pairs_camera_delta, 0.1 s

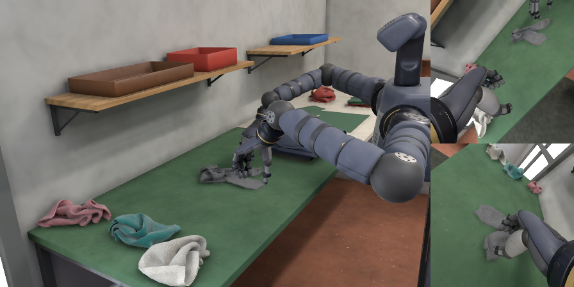R 163 43 1601, 6 95 32, -73 26 -63, 44, tips 15 17 125, 21 76 125, 4 76 125, -13 77 122, -28 79 109. L 114 89 1135, 5 95 32, 64 22 -74, 52, tips 15 -13 124, 21 -80 125, 4 -80 125, -13 -81 122, -27 -83 109. Base. Camera 647, -5 -95 -32

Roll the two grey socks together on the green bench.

R: position x=-3 y=-3 z=-8 rotation rx=-0.4 ry=-7.1 rz=-2.4 grip=-1 thumb thumb_x=+0 thumb_y=+1 thumb_z=-1 index index_x=+0 index_y=-1 index_z=+0 middle middle_x=+0 middle_y=-1 middle_z=+0 ring ring_x=+0 ring_y=-1 ring_z=+0 little little_x=+0 little_y=+0 little_z=+0 | L: position x=+0 y=+1 z=+0 rotation rx=+0.1 ry=+0.0 rz=-0.1 grip=+1 thumb thumb_x=+0 thumb_y=+0 thumb_z=+0 index index_x=+0 index_y=+0 index_z=+0 middle middle_x=+0 middle_y=+1 middle_z=+0 ring ring_x=+0 ring_y=+0 ring_z=+0 little little_x=+0 little_y=+0 little_z=+0
